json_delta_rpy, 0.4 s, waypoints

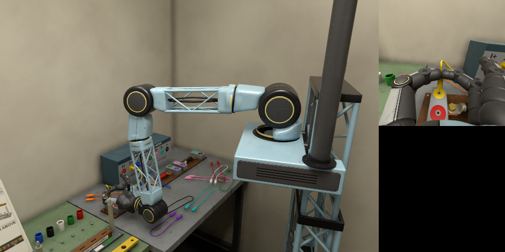R 769 -29 100, 95 -31 1, -31 -95 4, 0, tips 0 -12 159, 30 95 177, 0 8 161, -30 95 176. Base. Camera 78 1042 832, 26 -91 -32, -96 -28 1

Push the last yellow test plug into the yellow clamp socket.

{"arm": {"position": {"x": -0.7, "y": 0.4, "z": -7.7}, "rotation": {"roll": 0.0, "pitch": 0.1, "yaw": 0.0}, "thumb": {"thumb_x": 0.0, "thumb_y": 21.8, "thumb_z": -16.2}, "index": {"index_x": 0.0, "index_y": -0.1, "index_z": 0.1}, "middle": {"middle_x": 0.0, "middle_y": -33.2, "middle_z": -27.1}, "ring": {"ring_x": 0.0, "ring_y": -0.4, "ring_z": 0.2}}}
